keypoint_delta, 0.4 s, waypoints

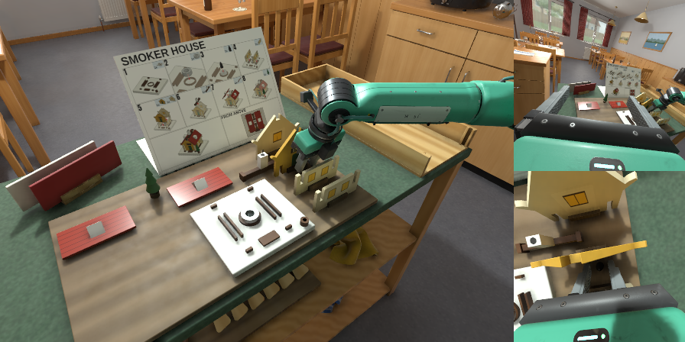R 120 486 606, -16 95 26, 84 -1 55, 32. L -258 207 100, -23 7 97, 97 -8 23, 110. Base. Camera 525, 0 64 77, 100 1 0

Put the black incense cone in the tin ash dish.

R500500500517500511484500489 L500500500 B500500500
